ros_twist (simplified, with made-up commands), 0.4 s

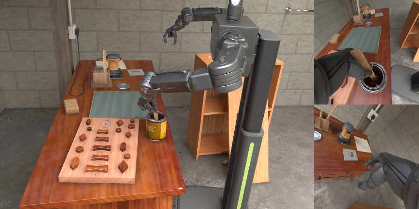R 344 -469 229, 0 0 -100, 90 -44 0, 50, tips 13 8 105, 20 70 105, 6 71 106, -9 34 55, -18 33 50. L 370 275 127, -41 -22 -88, -70 69 16, 0, tips 12 -30 104, 20 -41 105, 5 -43 105, -9 -36 47, -18 -35 43. Base. Camera 282 1426 720, 6 -90 -44, -100 -9 4

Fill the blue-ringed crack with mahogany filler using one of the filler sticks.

right_twist: {linear: {x: 0.000, y: 0.000, z: 0.000}, angular: {x: 0.00, y: 0.00, z: 0.00}}
right_gripper: {position: 0.050}
right_thumb: {thumb_x: 0.000, thumb_y: 0.000, thumb_z: 0.000}
right_index: {index_x: 0.000, index_y: 0.000, index_z: 0.000}
right_middle: {middle_x: 0.000, middle_y: 0.000, middle_z: 0.000}
right_ring: {ring_x: 0.000, ring_y: 0.000, ring_z: 0.000}
right_little: {little_x: 0.000, little_y: 0.000, little_z: 0.000}
left_twist: {linear: {x: 0.010, y: 0.007, z: 0.013}, angular: {x: 0.00, y: 0.00, z: 0.00}}
left_gripper: {position: 0.000}
left_thumb: {thumb_x: 0.000, thumb_y: 0.000, thumb_z: 0.000}
left_index: {index_x: 0.000, index_y: 0.000, index_z: 0.000}
left_middle: {middle_x: 0.000, middle_y: 0.000, middle_z: 0.000}
left_ring: {ring_x: 0.000, ring_y: 0.000, ring_z: 0.000}
left_little: {little_x: 0.000, little_y: 0.000, little_z: 0.000}
cmd_vel: {linear: {x: 0.000, y: 0.000}, angular: {z: 0.000}}
